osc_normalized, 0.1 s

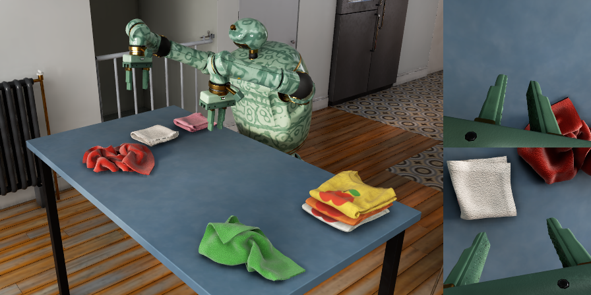R 660 -138 1019, 15 11 -98, 97 17 17, 70. L 639 314 983, 3 -11 -99, 99 -10 4, 25. Base. Camera 1583 1472 1553, -59 -70 -40, -77 64 0

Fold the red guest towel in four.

[0.000, 0.000, 0.000, 0.000, 0.000, 0.000, -0.27, 0.000, 0.002, -0.001, 0.000, 0.000, 0.000, 0.54, 0.035, 0.189, 0.000]
